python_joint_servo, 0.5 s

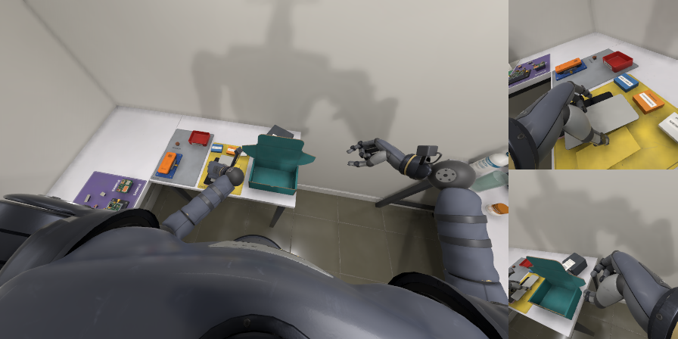R joints -3 42 5 115 74 -61 24, 472 -239 289, -2 71 -71, 100 3 0, 18, tips 15 24 124, 16 70 125, 6 44 75, -10 40 66, -22 39 60. L joints 1 13 -30 88 -37 -85 127, 461 257 33, 41 7 -91, -7 -99 -10, 61, tips 15 5 124, 15 -98 125, 6 -44 74, -10 -40 66, -21 -39 59. Torso joints 877. Base. Head 12 62. Camera 113 13 767, 45 10 -89, 21 -98 0
right.servo_j([-0.050, 0.729, 0.087, 2.002, 1.300, -1.059, 0.424])
right.gripper.move(0.018)
right.move_thumb(0.015, 0.024, 0.124)
right.move_index(0.016, 0.070, 0.125)
right.move_middle(0.006, 0.044, 0.075)
right.move_ring(-0.010, 0.040, 0.066)
right.move_little(-0.022, 0.039, 0.060)
left.servo_j([0.012, 0.218, -0.521, 1.542, -0.653, -1.478, 2.225])
left.gripper.move(0.061)
left.move_thumb(0.015, 0.005, 0.124)
left.move_index(0.015, -0.098, 0.125)
left.move_middle(0.006, -0.044, 0.074)
left.move_ring(-0.010, -0.040, 0.066)
left.move_little(-0.021, -0.039, 0.059)
torso.move(0.877)
base.move(0.000, 0.000, 0.000)
head.move(0.214, 1.089)

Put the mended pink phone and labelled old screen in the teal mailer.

right.gripper.move(0.017)
right.move_middle(0.006, 0.044, 0.074)
right.move_ring(-0.010, 0.040, 0.065)
right.move_little(-0.021, 0.039, 0.060)
left.servo_j([0.008, 0.249, -0.498, 1.537, -0.626, -1.443, 2.221])
left.move_middle(0.006, -0.043, 0.075)
left.move_ring(-0.010, -0.040, 0.065)
left.move_little(-0.021, -0.040, 0.059)
